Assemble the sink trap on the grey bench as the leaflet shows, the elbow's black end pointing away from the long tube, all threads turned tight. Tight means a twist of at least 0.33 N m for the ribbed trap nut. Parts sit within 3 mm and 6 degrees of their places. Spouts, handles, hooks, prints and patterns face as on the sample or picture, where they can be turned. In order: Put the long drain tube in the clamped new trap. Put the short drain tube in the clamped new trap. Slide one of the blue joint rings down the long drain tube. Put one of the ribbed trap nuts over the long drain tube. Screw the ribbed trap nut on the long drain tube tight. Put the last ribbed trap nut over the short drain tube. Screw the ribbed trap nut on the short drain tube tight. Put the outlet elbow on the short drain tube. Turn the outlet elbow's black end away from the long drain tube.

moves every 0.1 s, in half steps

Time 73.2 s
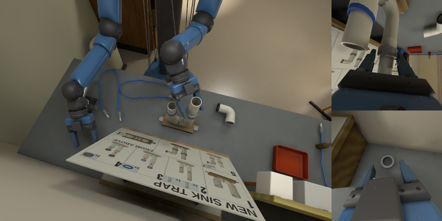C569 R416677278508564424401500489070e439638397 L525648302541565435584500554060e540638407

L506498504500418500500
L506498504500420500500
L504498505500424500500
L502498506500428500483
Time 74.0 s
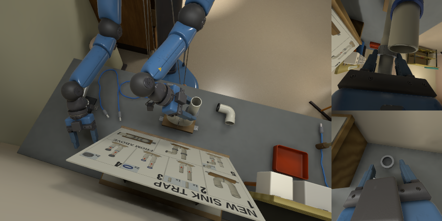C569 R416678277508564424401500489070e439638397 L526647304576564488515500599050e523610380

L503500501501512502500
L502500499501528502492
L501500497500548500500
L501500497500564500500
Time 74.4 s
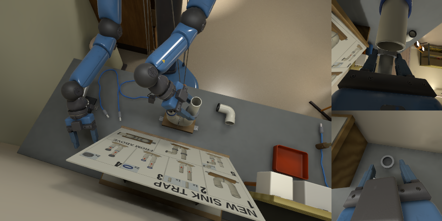C569 R416678278508564424401500489070e439638397 L526648303571565474535500594050e526619387

L499500496500574500500
L499500496500578500500
L499500496500582500500
L497500497497582499500
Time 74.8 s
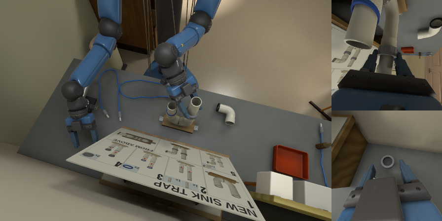C569 R416677278508564424401500489070e439638397 L525648302540565435585500552050e537635403

L497500497497580499500
L495500497500580500500
L496500499500580500500
L494500500498580501500
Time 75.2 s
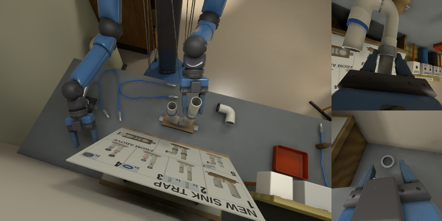C569 R416677278508564424401500489070e439638397 L524648302496565424600500494050e549643414

L494500500498580501500
L494500502498580501500
L492500502498580501500
L493500504500580500500
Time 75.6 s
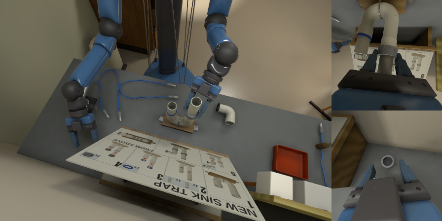C569 R416677278508564424401500489070e439638397 L523648303453565440579500438050e557642412

L493500504500580500500
L494500506500580500500
L494500506500580500500
L496500508500580500500
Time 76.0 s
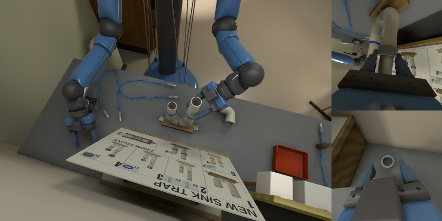C569 R417677278508564424401500489070e439638397 L522648304427565478528500404050e562634395

L496500508500578500500
L496500508500576500500
L498500507500560500500
L497500505500540500510
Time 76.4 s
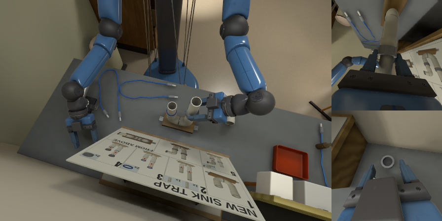C569 R416678277508564424401500489070e439638397 L522648305425564517478500402050e563618376

L497500505500522500500
hold
hold
hold
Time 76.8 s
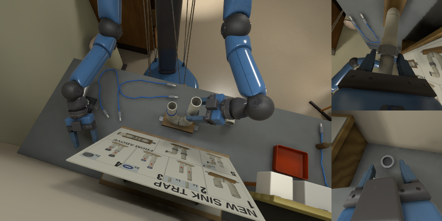C569 R416677278508564424401500489070e439638397 L521648305427564522472500404060e563614372

hold
hold
hold
hold
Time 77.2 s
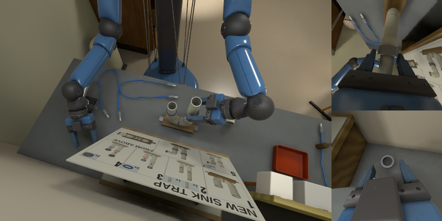C569 R416678277508564424401500489070e439638397 L522648305426564521472500404060e563614372

hold
L500500500
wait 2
L500500500500486500500
L499500498500470500500
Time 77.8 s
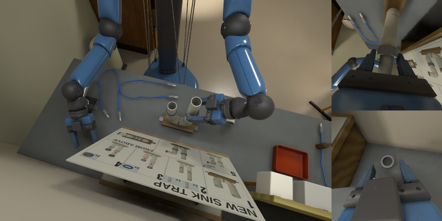C569 R416678277508564424401500489070e439638397 L521648305426564518476500403060e563616374

L501500497500450500500
L501498496500432500500
L501500497501424502500
L501498496501422502500
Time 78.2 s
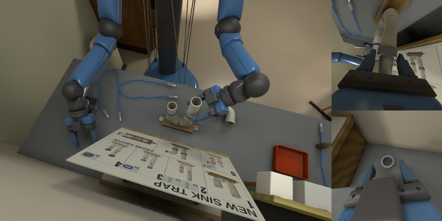C569 R416677278508564424401500489070e439638397 L522648304426564483523500403060e563631391

L500498494500420500500
L500500494500420500500
L503500495500420500500
L505498496500420500500
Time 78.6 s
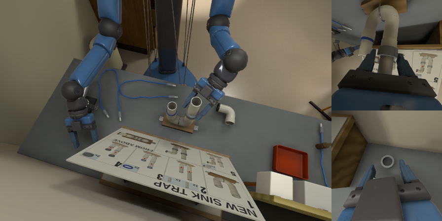C569 R416678278508564424401500489070e439638397 L522648303449565443575500433060e558641409

L506498498498420501500
L508500498498420501500
L508500498500420500500
L508500498500420500500
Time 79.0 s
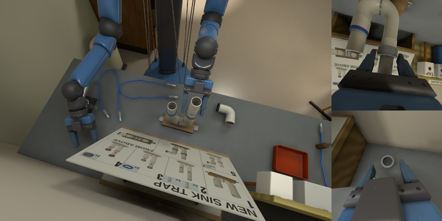C569 R416677278508564424401500489070e439638397 L523648302490564424599500488060e552643416

L508500499500418500500
L509500501500418500500
L507500502500420500500
L508498504500420500500
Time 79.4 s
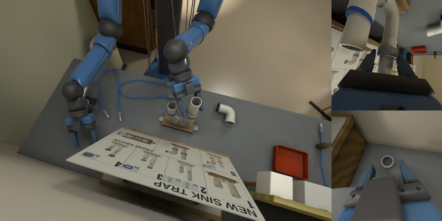C569 R416677278508564424401500489070e439638397 L525648302536564432588500547060e540638407

L506498504500420500500
L504498505500420500500
L504498505500422500500
L504500505501428502484
